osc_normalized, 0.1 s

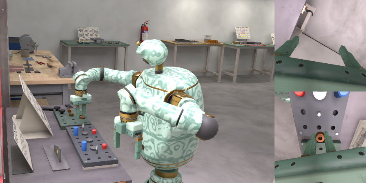R 417 -285 105, -1 -1 -100, 97 25 -1, 22. L 390 400 196, -1 0 -100, -34 94 1, 110. Base. Camera 819 1518 728, -37 -90 -25, -93 36 6

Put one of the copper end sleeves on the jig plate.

[-0.001, 0.166, 0.003, 0.000, 0.000, 0.000, 1.00, 0.000, 0.000, 0.000, 0.000, 0.000, 0.000, -1.00, 0.000, 0.000, 0.000]
